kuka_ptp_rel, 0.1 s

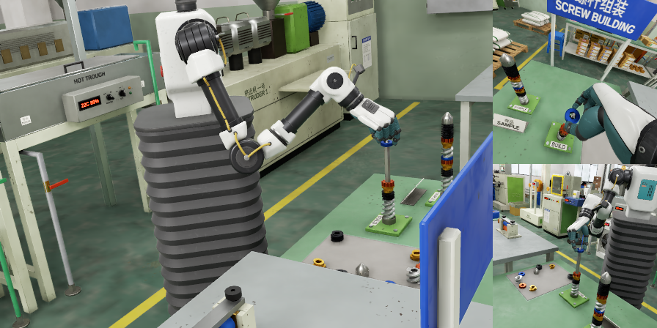R joints 12 13 118 -2 -90 55, 490 -308 257, 27 26 -93, 69 -73 0, 18, tips 15 24 124, 15 69 125, 7 45 63, -10 43 56, -22 42 51. Torso joints 410. Base. Camera 38 -1714 728, 4 94 -33, 99 -8 -11

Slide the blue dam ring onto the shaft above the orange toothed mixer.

PTP_REL {A1 -1.60, A2 -0.41, A3 -1.78, A4 -0.54, A5 3.33, A6 0.32}
GRIP(2.3)
